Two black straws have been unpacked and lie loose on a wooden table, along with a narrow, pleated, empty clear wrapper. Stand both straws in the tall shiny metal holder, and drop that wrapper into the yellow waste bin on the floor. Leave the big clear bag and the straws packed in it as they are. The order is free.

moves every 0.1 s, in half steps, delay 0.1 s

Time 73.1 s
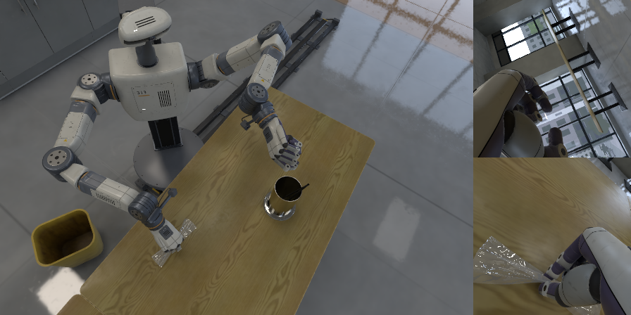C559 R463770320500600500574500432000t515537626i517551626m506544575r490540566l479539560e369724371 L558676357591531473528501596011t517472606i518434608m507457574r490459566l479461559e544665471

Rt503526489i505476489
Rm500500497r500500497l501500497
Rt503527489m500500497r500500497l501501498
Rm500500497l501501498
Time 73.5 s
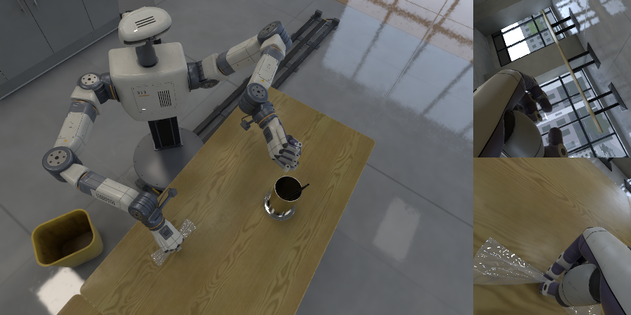C559 R463770320500600500574500432000t515537626i517550625m506544571r490540563l479539557e369724371 L558676357591531474528501596011t517472606i518434608m507457574r490459566l479461559e544665471

Rm500500497r500500497l500500498
R500500500m500500497l500500498
R498496500m500500497r500501497l500500498
R488484502500502498500m500500497r500501497l500501498
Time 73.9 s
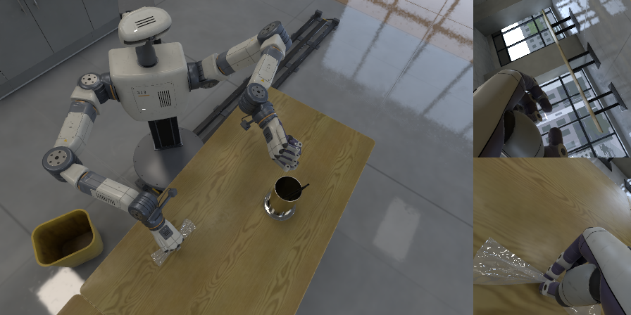C559 R463770320500600500574500432000t515538626i517550625m506544568r490540560l479540554e369724371 L558676357591531474528501596011t517472606i518434608m507457574r490459566l479461559e544665471

R473470506500506498500m500500497l500501498
R452460510500512500500r500501498
R433456515500518500500m500501498l500501499
R416456519500522500500r500502499
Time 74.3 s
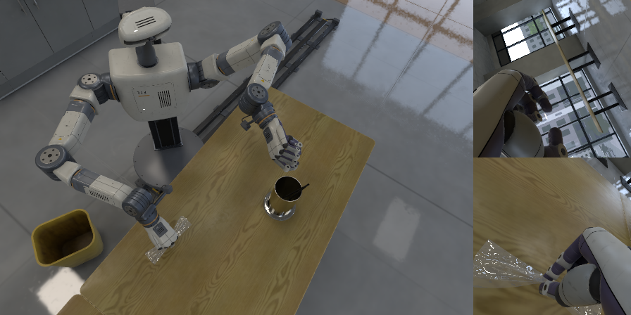C559 R457765322500600500570500429000t515537626i517550625m506544564r490541557l478541552e363721372 L558676357591531473528501596011t517472606i518434608m507457574r490459566l479461559e544665471

R405458523502526500500
R401462522502528500500
R399466524502530500500
R399470524502530502500
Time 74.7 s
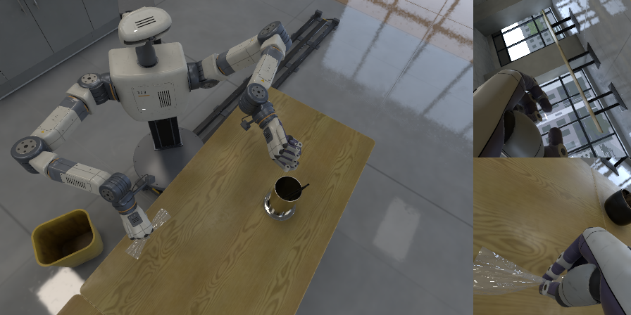C559 R437755326501600500556499417000t515537626i517550625m506545563r490543556l478542551e346716376 L558676357591531473528501596011t517472606i518434608m507457574r490459566l479461559e544665472

R397474523502530502500
R397478523500530500500
R395484523500530500500
R397488523502528502500
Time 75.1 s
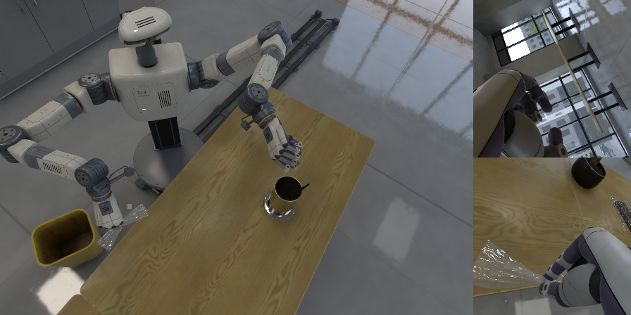C559 R418750331500600500538500408000t515538626i517550625m506545563r490543556l478542551e328714385 L558676357591531473528501596011t517472606i518434608m507457574r490459566l479461559e544665472

R394492525502530502500
R394500525502530500500
R395506523502530500500
R393512523502530502500
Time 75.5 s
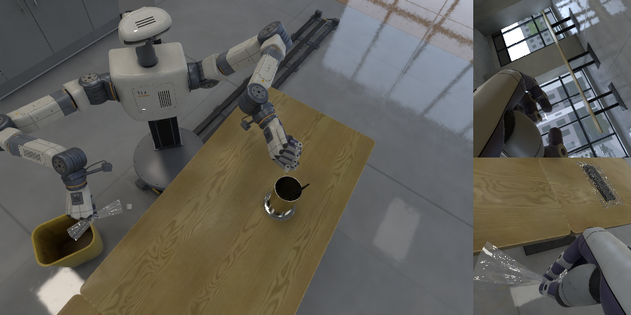C559 R392748337500600500514500401000t514538626i517550625m506545563r490543556l478542551e314715397 L558676357591531473528501596011t517472606i518434608m507457574r490459566l479461559e544665472

R397518523502528502500
R399526524502530500500
R401530524500530500500
R401538522500530502500
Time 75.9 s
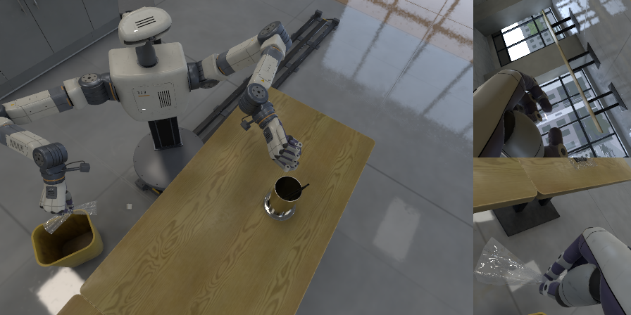C559 R369752342500600500491500400000t514538626i517550625m506545563r490543556l478542551e302718411 L558676357591531473528501596011t517472606i518434608m507457574r490459566l479461559e544665472

R403546522502530502500
R409552521500530500500
R413560522500530500500
R418566519500528500500
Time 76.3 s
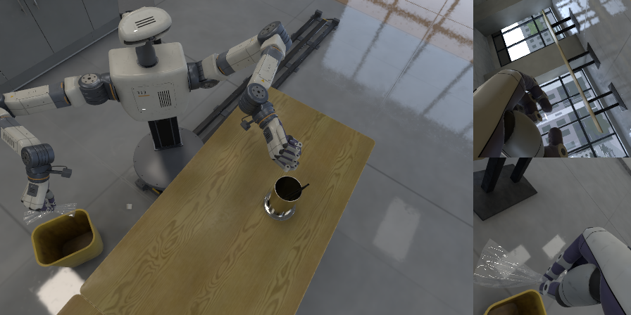C559 R348761347500600500469500405000t514538626i517550625m506545563r490543556l478542551e294722427 L558676357591531473528501596011t517472606i518434608m507457574r490459566l479461559e544665472

R422572518500528502500
R428576517500530502500
R435580516500530500500e494508525 Le500500500
R437588516500530500500
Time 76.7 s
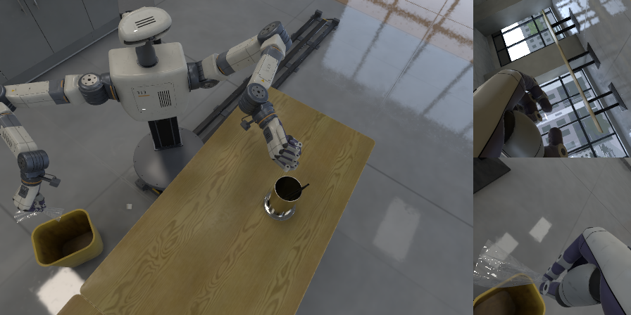C559 R331777351500600500449500414000t514538626i517550625m506545563r490543556l478542551e291722437 L558676357591531473528501596011t517472606i518434608m507457574r490459566l479461559e544665472

R441590515500530500500
R447594514500530500500
R456596511500530502500
R460600512500530502500
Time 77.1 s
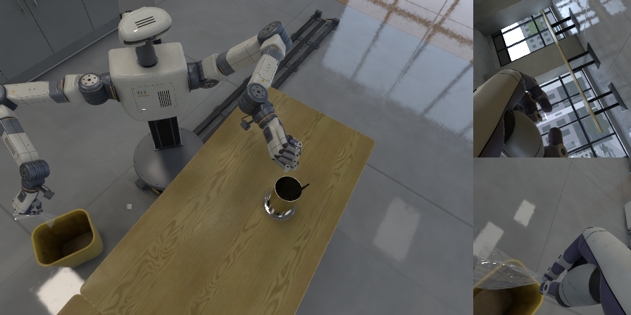C559 R319796354500600500431501427000t514538626i517550625m506545563r490543556l478542551e291723439 L558676357591531473528501596011t517472606i518434608m507457574r490459566l479461559e544665471

R462600508500530500500
R464602508500530500500
R470604507500530500500
R474606508500530502500
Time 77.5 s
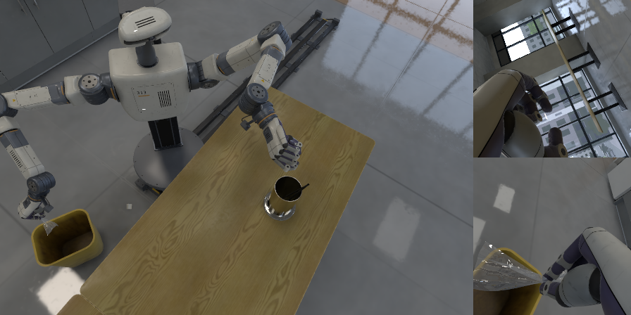C559 R310818356500600501417501444000t514538626i517550625m506545563r490543556l478542551e293726430 L558676357591531474528501596011t517472606i518434608m507457574r490459566l479461559e544665471

R479604507500530502500
R481606505500530500500e540540428
R483608505500530500500
R486604502500528500500
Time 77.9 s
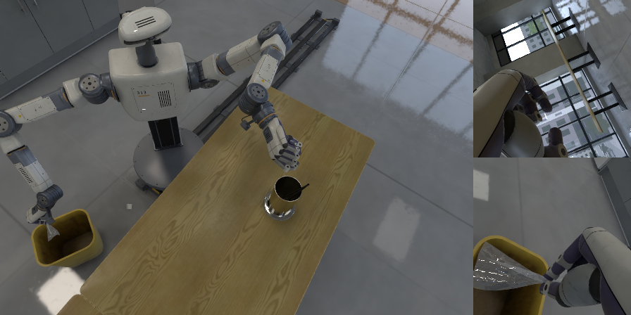C559 R305842358500600501406500465000t514538626i517550625m506545563r490543556l478542551e300733415 L558676357591531474528501596011t517472606i518434608m507457574r490459566l479461559e544665471

R489608504500526500500
R491606503500524502500
R493606503500524502500
R496598501500522500500
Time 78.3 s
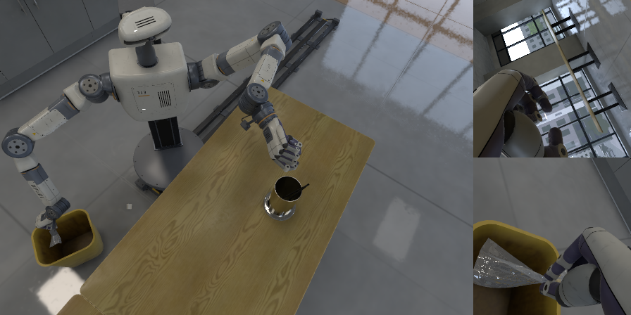C559 R302865358500600501401500484000t514538626i517550625m506545563r490543556l478542551e312748404 L558676357591531474528501596011t517472606i518434608m507457574r490459566l479461559e544665471

R496586501500518500500
R496566501500514500500
R498546502500510502500
R498522500500506502500
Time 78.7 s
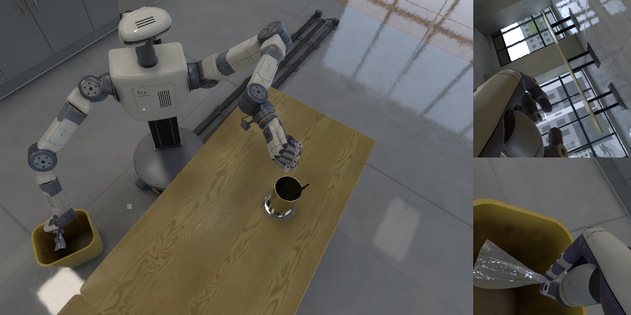C559 R302884359501600501400501498000t514538626i517550625m506545563r490543556l478542551e325765401 L558676357591531474528501596011t517472606i518434608m507457574r490459566l479461559e544665471

R500508500
hold
hold
hold
